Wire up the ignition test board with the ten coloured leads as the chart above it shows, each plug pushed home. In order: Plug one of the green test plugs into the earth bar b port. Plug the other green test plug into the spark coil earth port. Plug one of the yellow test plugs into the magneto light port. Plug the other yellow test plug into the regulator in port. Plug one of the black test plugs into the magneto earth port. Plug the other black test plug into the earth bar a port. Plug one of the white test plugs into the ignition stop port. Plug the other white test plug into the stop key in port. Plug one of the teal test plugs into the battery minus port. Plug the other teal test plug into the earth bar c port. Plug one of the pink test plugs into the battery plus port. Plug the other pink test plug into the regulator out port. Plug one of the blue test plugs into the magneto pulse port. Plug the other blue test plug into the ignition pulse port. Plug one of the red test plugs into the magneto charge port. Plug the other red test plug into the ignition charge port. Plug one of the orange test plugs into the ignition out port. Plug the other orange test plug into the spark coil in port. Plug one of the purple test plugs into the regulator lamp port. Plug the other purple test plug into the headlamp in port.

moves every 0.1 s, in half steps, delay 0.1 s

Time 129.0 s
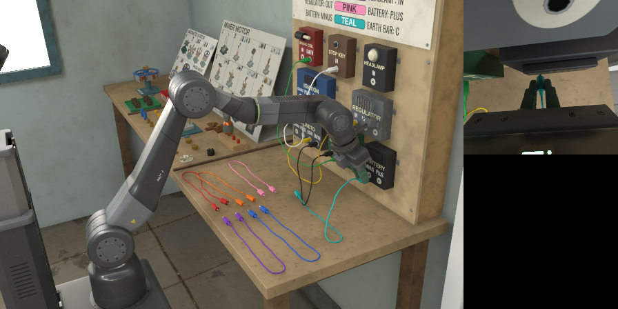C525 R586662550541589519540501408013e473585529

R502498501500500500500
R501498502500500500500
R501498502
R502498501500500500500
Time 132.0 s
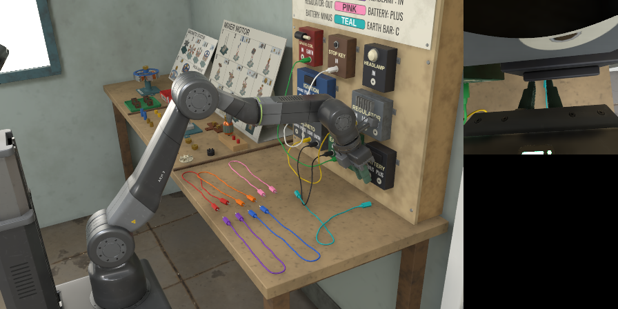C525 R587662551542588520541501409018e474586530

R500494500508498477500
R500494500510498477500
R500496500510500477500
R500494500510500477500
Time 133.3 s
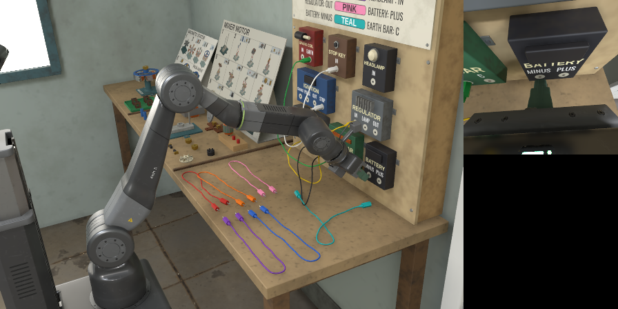C525 R588661551565570530542500409000e466580526

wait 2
R500498500
R502498501
R507498504
R510498506501500498500
R507500504
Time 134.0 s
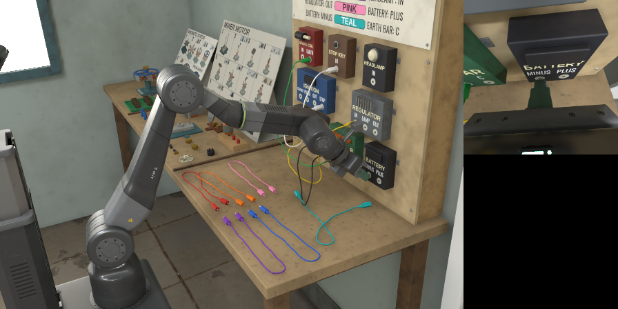C525 R589661551565570530542500409000e467581526

R512500507
R514500507
hold
R514500507
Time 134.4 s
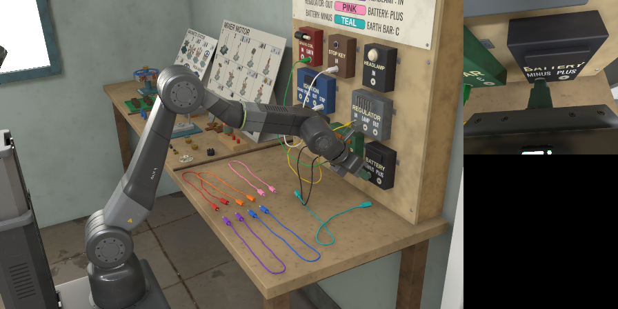C525 R589661552565570530542500409000e467581527

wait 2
R505502503
R493506496501500498528
R478524487499506498500
R470538479500510500500
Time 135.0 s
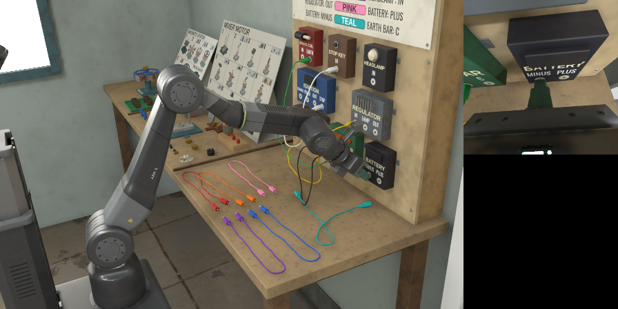C525 R589662551565570530542500409000e467581526

R478544481500512500500
R494544487500512500500
R501536496500510500500
R501524498500508500500
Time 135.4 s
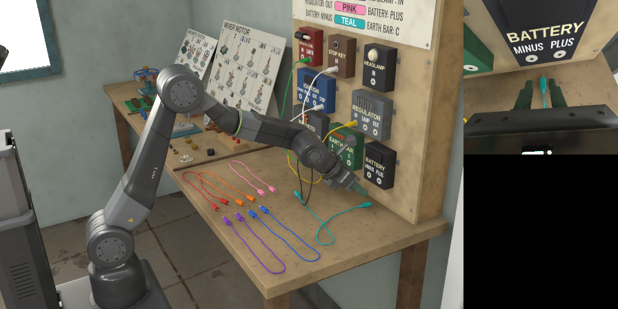C525 R585671548567570524534500406028e467581527

R499512498
hold
hold
hold
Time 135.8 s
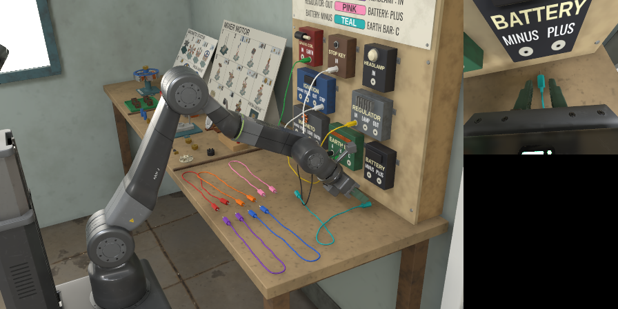C525 R585675547568570522530500405028e469582528

hold
hold
R500498500
hold
R498498501
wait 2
R507514502
R516528504498500501500
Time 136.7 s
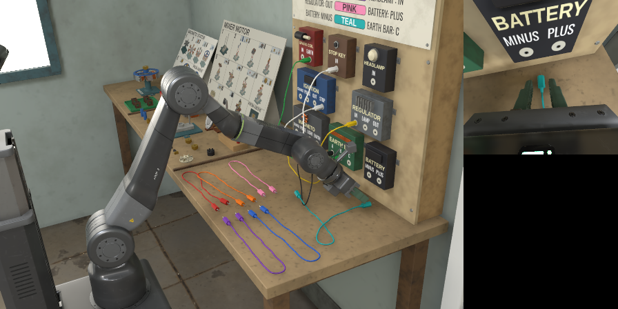C525 R585675547568570522530500405028e469582528

R514530505
R505522503
R500510500
hold
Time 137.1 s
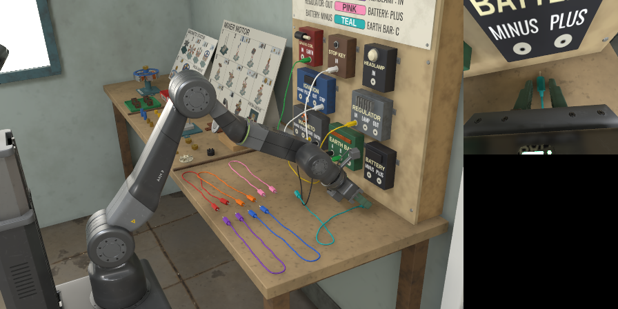C525 R588681548567571521530500405028e473585530

hold
R500498500500500500472
hold
hold
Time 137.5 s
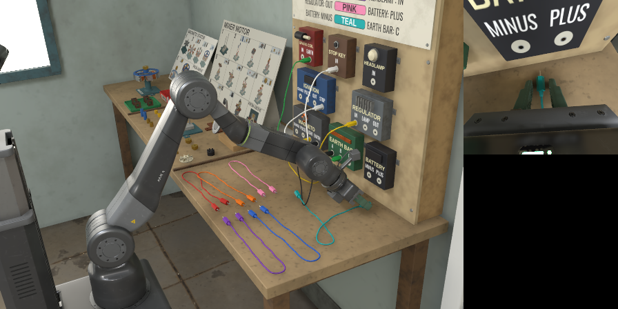C525 R588681548567571521530500405028e473586530

hold
hold
hold
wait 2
R477490492500498500500
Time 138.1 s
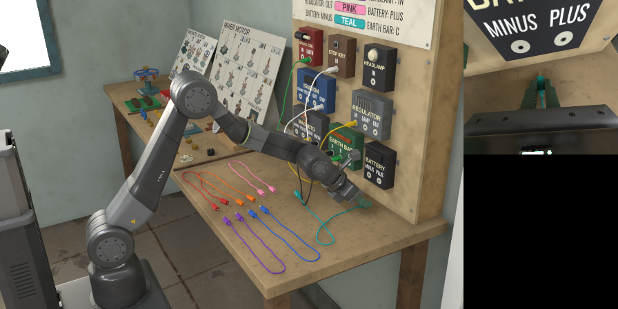C525 R588681548567571521530500405013e474586530

R455476485500494500500
R444448484500490500500
R449428489500488500500
R468422496500488500500
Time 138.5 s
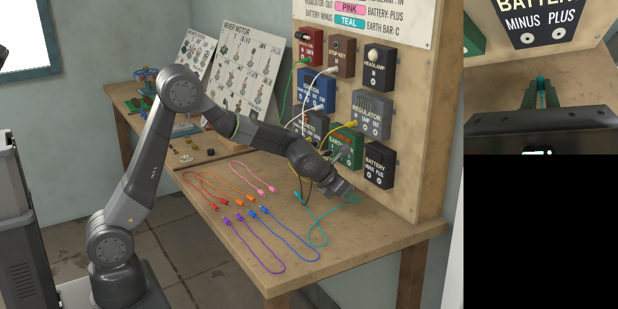C525 R579673546566571525535499406013e466580526

R491430504500490500500
R509448510500492500500
R516468512
R510484508
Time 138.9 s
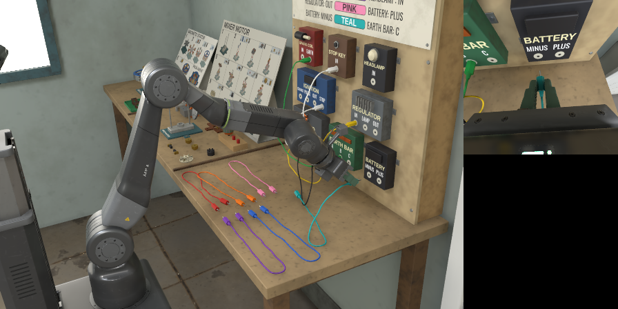C525 R578660547564571529542499409013e458576523

hold
R498498501
hold
hold
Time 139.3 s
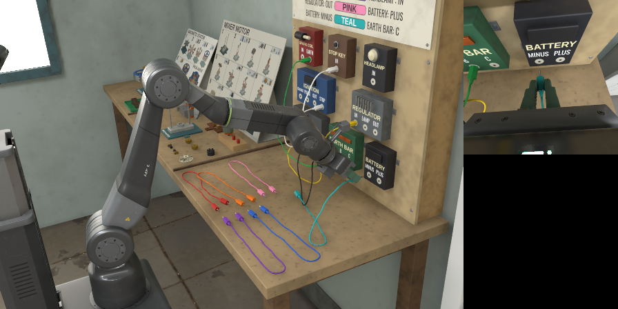C525 R579659547565571529542499409013e458576524

hold
hold
R501498502
R505498503
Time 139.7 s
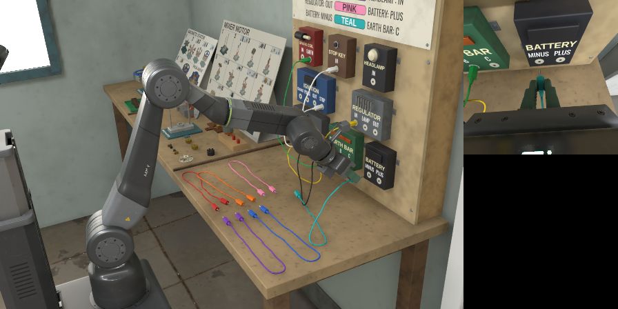C525 R580659547565571529542499409013e458576524

R507500504501500502500
R509500504
R509498504
R507498504
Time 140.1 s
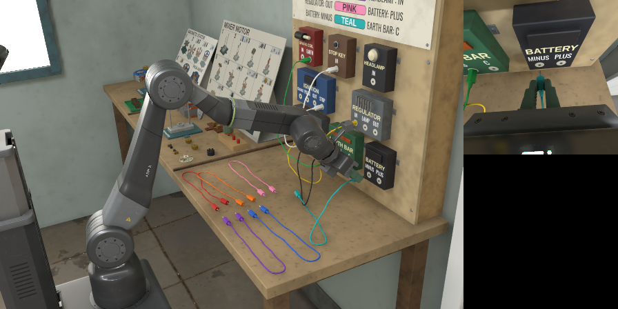C525 R582660548564571529542500409013e460577524

R507496504
R509498504
R509498504
R507498504
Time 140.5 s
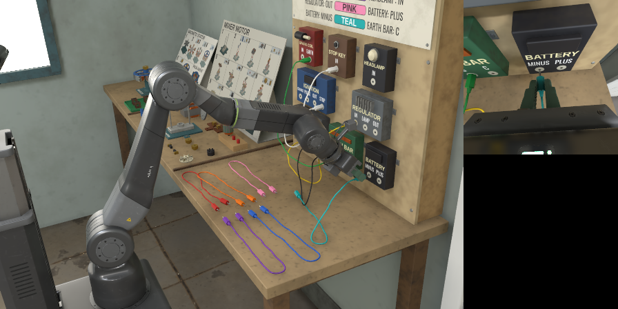C525 R584659549564571529542500409013e462578525

R508498506
R510500506
R510500506
R514500507
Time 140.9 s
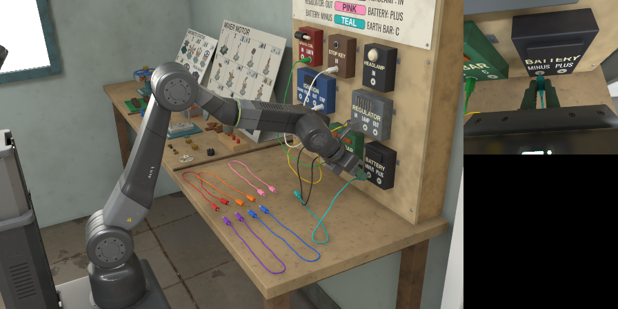C525 R585659550564571529542500409013e463579525

R514500507
R517500508501500498500
R519502509
R521502511
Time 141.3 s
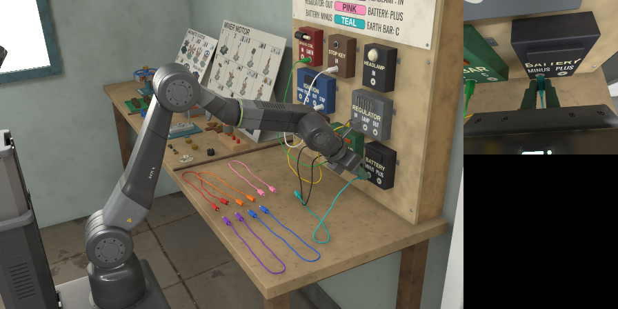C525 R586659550563572529542501409013e465580526

R524502512
R524500512501500496500
R526502514502500493500
hold
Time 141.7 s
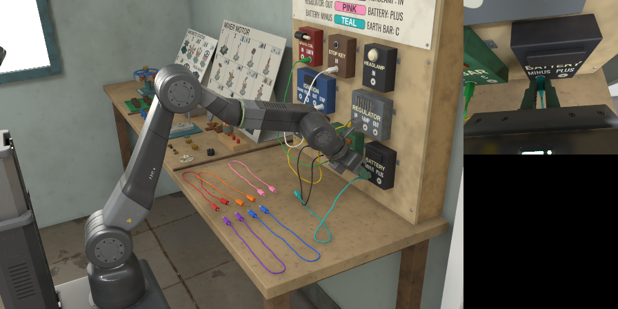C525 R587659551563572529542501409014e466580526

R528500513
hold
R502504501500500500500
hold
hold
